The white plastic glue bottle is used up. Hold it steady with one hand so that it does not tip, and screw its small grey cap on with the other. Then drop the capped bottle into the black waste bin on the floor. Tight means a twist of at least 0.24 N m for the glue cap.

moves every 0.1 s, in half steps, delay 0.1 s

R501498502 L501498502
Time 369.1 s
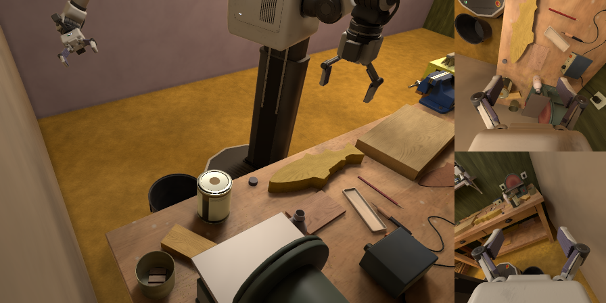C539 R383619512548518414415535460096e404551582 L576587416500600500577500436096e634507463

L500504497498500501500
L497510492498502504496
L488528476496502511500
L479550455494504518494
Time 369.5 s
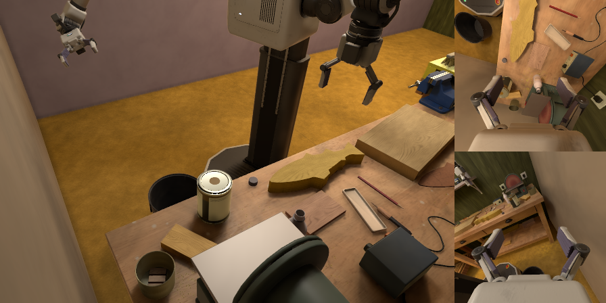C539 R383619512548518414415536460096e404551582 L575589414498600499576501435096e634507462

L472570436490506526500
L467580424487506531500
L468586421482506535500
L469590422477504536496
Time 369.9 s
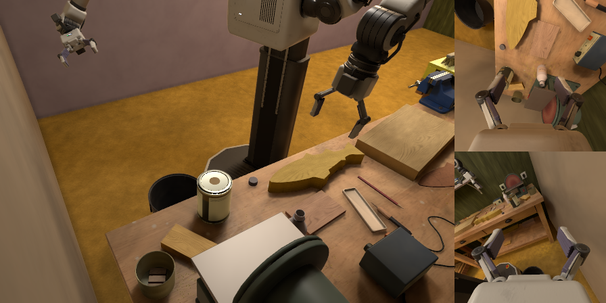C539 R383619512548518414415536460096e404551582 L569603400480598494573510432090e632515454

L471592426472502535500
L473592427467500536500
L478590433461498534500
L485590440454492529500
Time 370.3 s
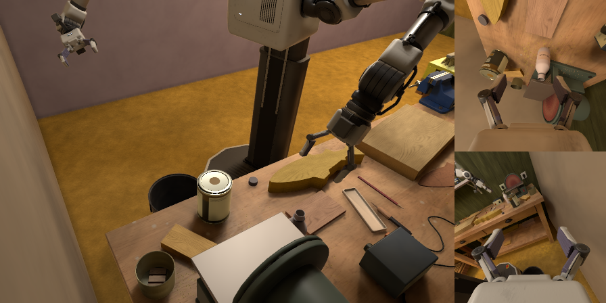C539 R383619512548518414415536460096e404551582 L563622385457588477568515429086e630526446

L490578452453490525500
L492564468457490519500
L495544481463490512500
L499526493475492507500
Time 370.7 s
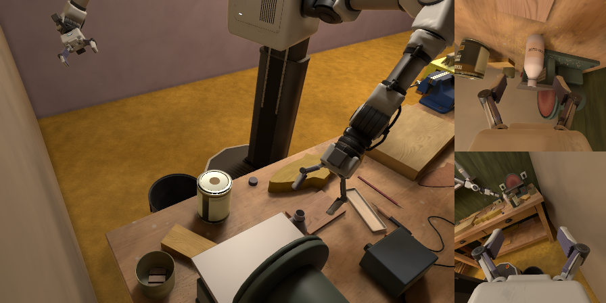C539 R383619512548518414415536460096e404551582 L560638376448570451571504430086e624537439

L498510501488496504500
hold
hold
hold
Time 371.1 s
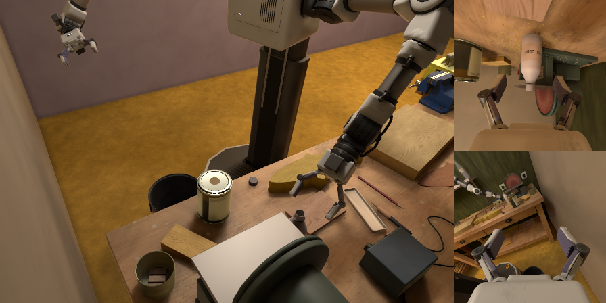C539 R383619512548518414415536460096e404551582 L560640375447564444573501432086e621540437

hold
hold
L501494504
hold
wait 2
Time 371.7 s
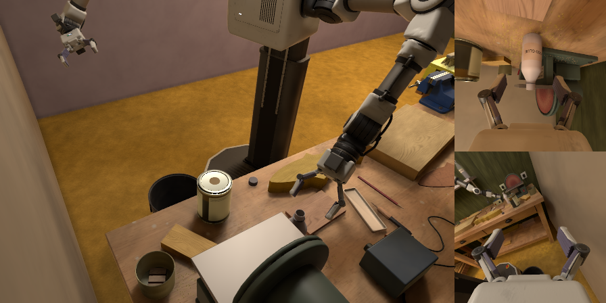C539 R383619512548518414415536460096e404551582 L560640375447564444573500432086e621540437

L498502494499498498490
L492510483
L478526469
L466538461
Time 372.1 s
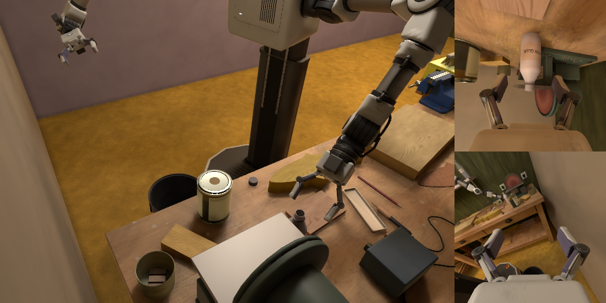C539 R383619512548518414415535460096e404551582 L560641374448564444573500432083e618540436

L460542460
L464538467
L474526480498500501500
L487514490498500501472
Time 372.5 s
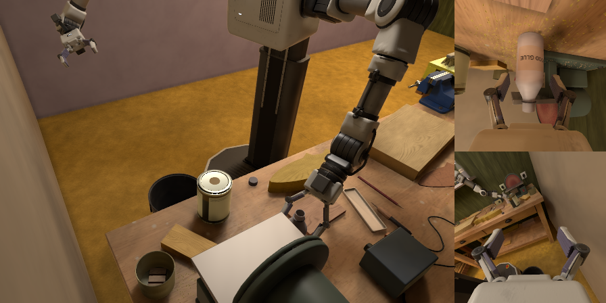C539 R382619512548518414415536460096e404551582 L553648366448565444573500432076e599546431

hold
L501498502500500500500
hold
R503500500
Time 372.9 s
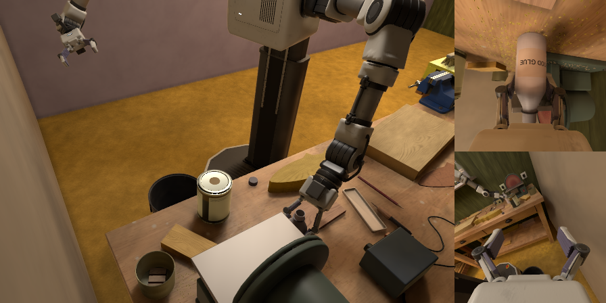C539 R383619512548518414415536460096e404550582 L550651364448564444573500432052e596548430

R508502494
R519504485497498500500
R541510465494496502500 L505492506
R562518443490494503497 L507484512
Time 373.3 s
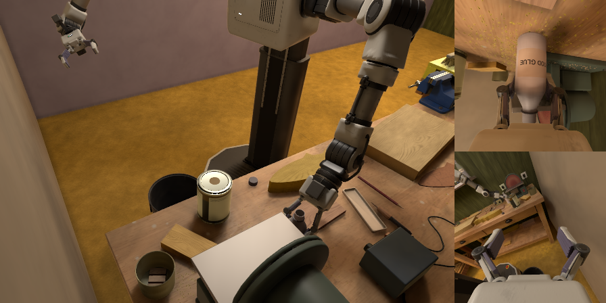C539 R384620510548517414416535460096e405551581 L550651364448564444573500432049e595548430

R579526426488494504500 L511466530500502500500
R589530422487494503496 L509454549501504502500
R593532418485494504500 L487446574503510500500
R593532421485494504500 L464448593506514501500
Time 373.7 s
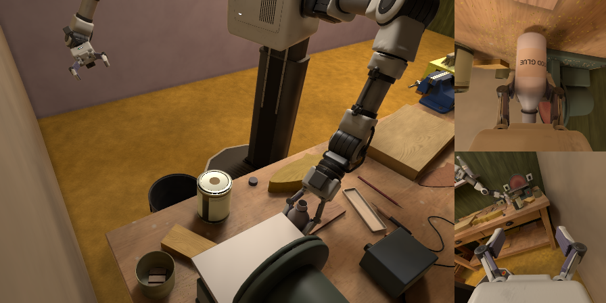C539 R399625496552512415417530453092e409553567 L551646369447564445573500431049e603542432

R592534419487496506500 L441450603507518499500
R592532419487496506500 L428452606507520499500
R594532420487496506497 L419456603507518499500
R596532421487496506500 L415460601506516501500
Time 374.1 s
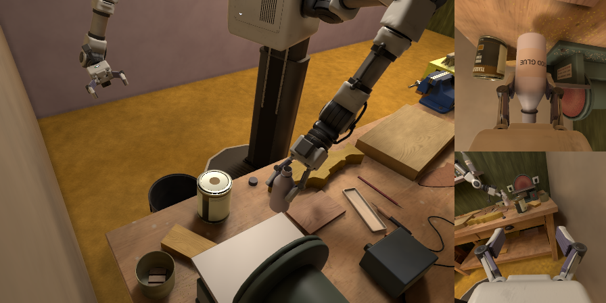C539 R417631479555506416418522448092e417559549 L541637388442567453565503424049e606532435

R594530422487498506500 L412466595504512499500
R594530422487498506500 L407470592503508498500
R595530424487498506500 L400480583
R597530423487500506500 L393494575499504498500
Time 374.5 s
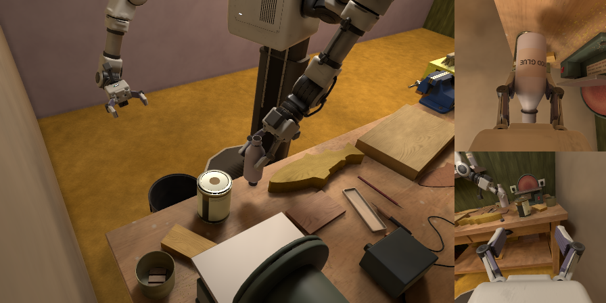C539 R437638463557500418418514444089e430567534 L524630406440569460559504419049e586520440

R598528424487500506500 L389512560497500500500
R600528423487500506500 L384524547496498501500
R595524427487500506500 L384538528492496503500
R591520428488502504500 L385548520491496505500
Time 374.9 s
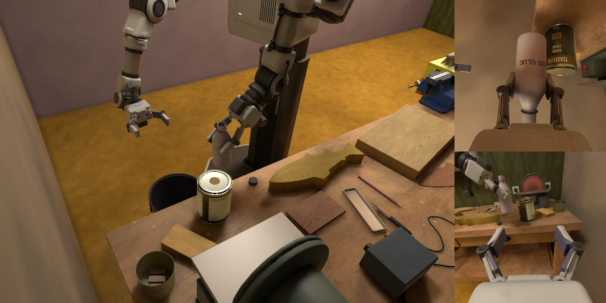C539 R457644447558495419419506442089e445577523 L502632418441569458560502420049e549517453

R576512432492502503500 L395548522492496506500
R559506440 L408540532493500508500
R539500459498502501500 L425528547497506505500
R521496478 L442514556498508504500
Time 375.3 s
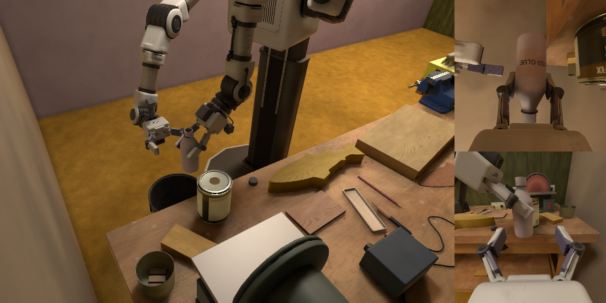C539 R472648432558492419419500442089e458587518 L481641422441565453562500421049e525530466

L463504547498508501500
L481502531
L493500513
L498500504501502502500
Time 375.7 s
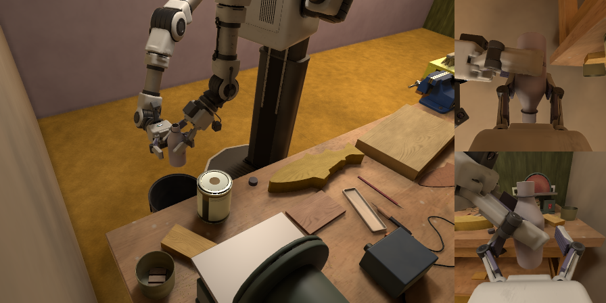C539 R475648430558491419418500442089e460588517 L472643430438564455558499419049e517533474

hold
hold
hold
hold
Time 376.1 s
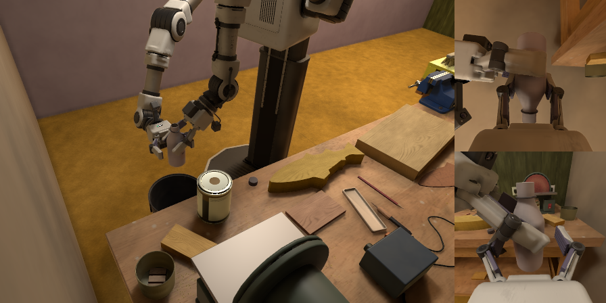C539 R475648429557491419418500442089e460588517 L472643431437564456558500418049e517533474

hold
R504496505
hold
hold
R500496503
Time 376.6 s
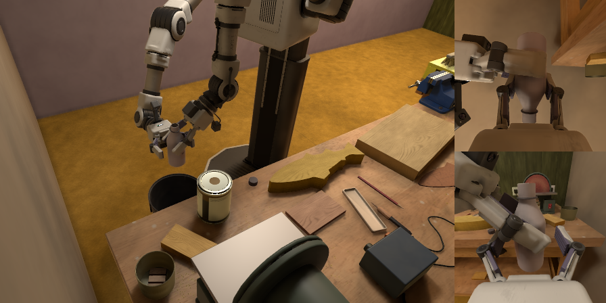C539 R475647430557492419418500442089e460588517 L472643431437564456558500418049e517533474

hold
hold
R504502505500500500479
R504504505500500500460
R504502505500500500460
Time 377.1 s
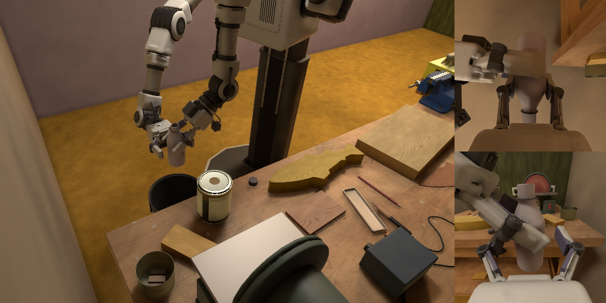C539 R475647430557491419418500442089e460588517 L472643431437564456558500418049e517533474

R502498503500500500471
hold
hold
R501498502498500501492
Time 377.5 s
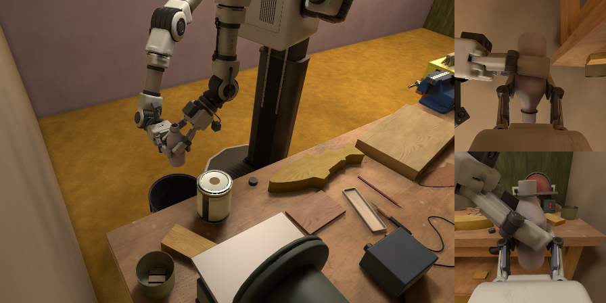C539 R475648430557492419418500442048e460588517 L472643431437564456558500418049e517533474

L500498503500500500521
R501498502500500500500
hold
hold
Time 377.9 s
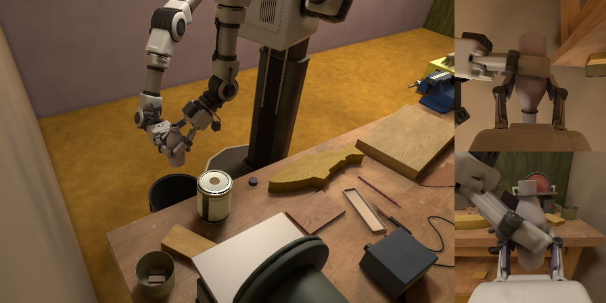C539 R475648430558491419418500442048e460588518 L472643431437564456558500418068e517533474

L502498503
L508492507
L516484510
L531468519
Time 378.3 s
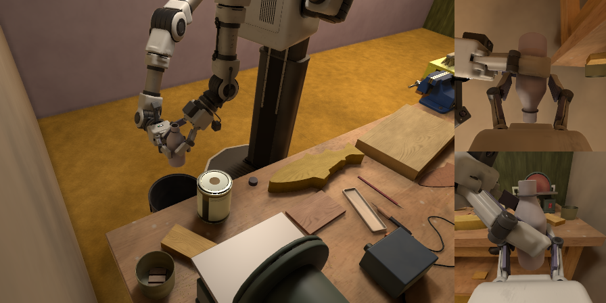C539 R475648430558491419418500442048e460588517 L472643431437564456558500418070e517532475

L547454524502498499500
L566450512503494495500
L578456489505490491497
L586472460511484488500
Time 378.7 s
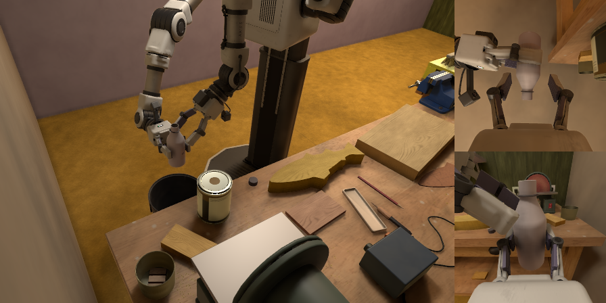C539 R475648430558491419418500442048e460588517 L481635434439566456559500419070e520523477

L588488443518478488494
L580502449530468489500
L569512468538462493492
R501496504 L557518488543454496500
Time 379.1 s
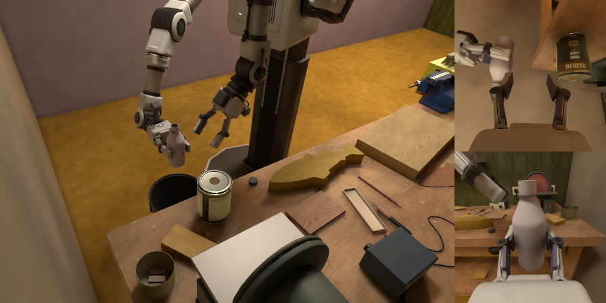C539 R475648430558492419418500442048e460589518 L498632425450575457570506429064e535515465

L549522497546448499497
L541524500544446498500
L541526500543446496497
L541526500539444494500
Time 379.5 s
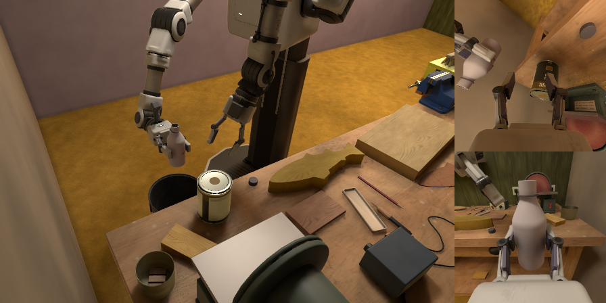C539 R475648430558492419418500442048e460588517 L508637423464588468589523461058e544514458

L544528501538442493497
L546528499534440491500
L547528498531438488497
L548530500529438485500
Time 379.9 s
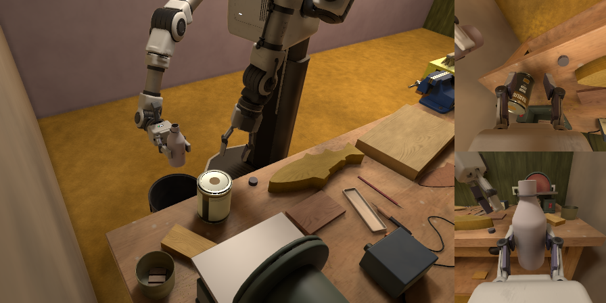C539 R475648430558492419418500442048e460588517 L517643423478596481597524506052e549517453

L548530500528440483500
L550528499523442484500
L547526498518448483500
L533518499510464487500
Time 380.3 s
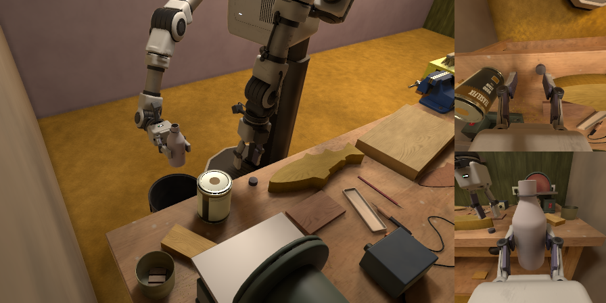C539 R475648430558492419418500442048e460588517 L527650422493600495586508550049e552523448

L518508501505480493500
L508502504502492496500
hold
hold
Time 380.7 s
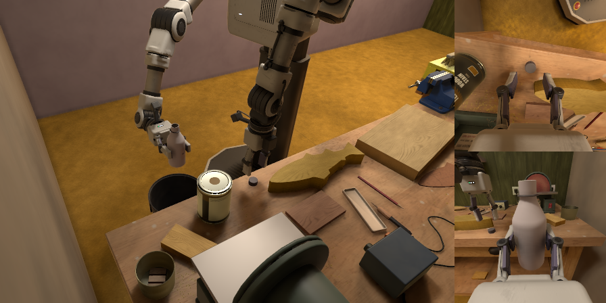C539 R475648430558492419418500442048e460588517 L531653421499600500576500565049e554526445

hold
L500504500
L500514500
L501532502
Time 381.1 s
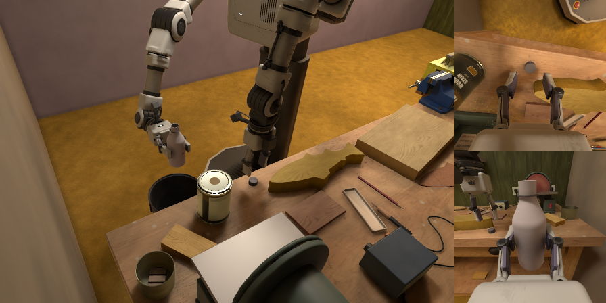C539 R475648430558492419418500442048e460588517 L531653421500600500576500564049e553526445

L501546502
L501548502
L501542502
L501526504
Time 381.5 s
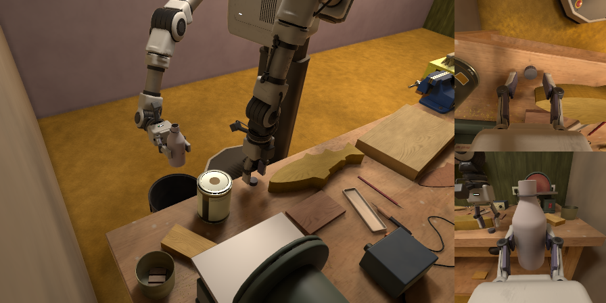C539 R475648430558492419418500442048e460588517 L531661421500600500576500564049e551534443

L501514504498500501468
hold
hold
hold
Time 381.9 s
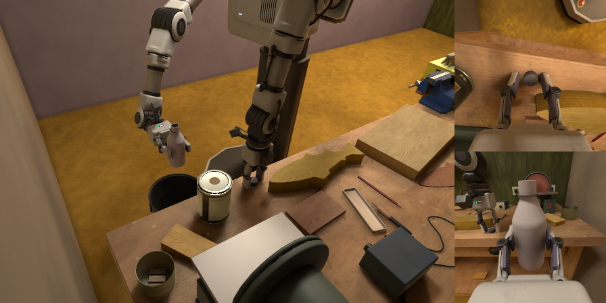C539 R475648430558492419418500442048e460588517 L531666421500600500576500564041e550537442

L501498502
hold
L500496503
L500488503500498500500
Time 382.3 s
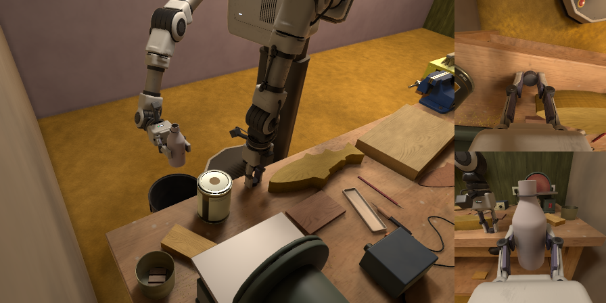C539 R475648430558492419418500442048e460588517 L532666421500600500576500564026e550537442

L497476502500496500500
L487452506500488500500
L472430507499476498500
L450412511500456497500
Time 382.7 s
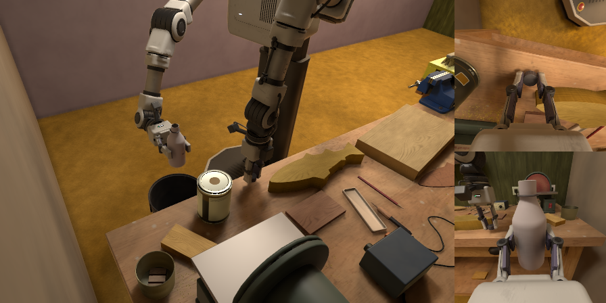C539 R475648430558492419418500442048e460588517 L530659421499600500573501569026e550533444

L430408515500440497500
L414408517500430500500
L407410518501426502500
L405412519501424502500
